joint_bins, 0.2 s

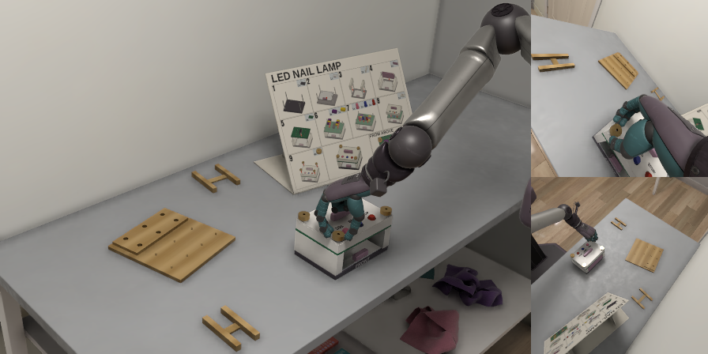R joints 24 86 63 117 39 -58 -89, 455 231 111, -1 -1 -100, 92 40 -1, 25, tips 15 26 124, 24 67 125, 7 67 125, -10 42 56, -22 42 51. Torso joints 814. Base. Camera -275 1162 891, 62 -61 -49, -69 -73 3

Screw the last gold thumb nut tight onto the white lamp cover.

123 101 104 116 155 204 68 70 128 128 128 128 128 128 128 129 128 128 127 131 128 127 130 128 128 128 128
